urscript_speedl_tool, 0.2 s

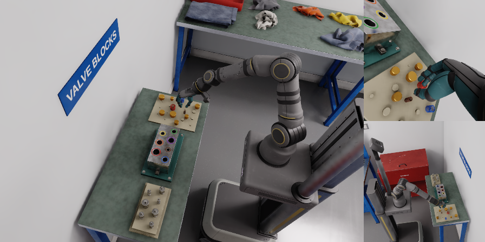R 92 927 828, 0 100 -1, -99 0 13, 15, tips 13 25 104, 20 53 105, 6 53 105. Base. Camera 1018, 7 78 62, 100 -9 0

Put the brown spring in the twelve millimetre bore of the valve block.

speedl(in_tool([-0.047, -0.016, 0.109, 0.00, 0.00, 0.00]), a=5)
rq_move(207)
set_thumb([0.000, 0.000, 0.000])
set_index([0.000, 0.000, 0.000])
set_middle([0.000, 0.000, 0.000])
set_base([0.000, 0.000, 0.00])
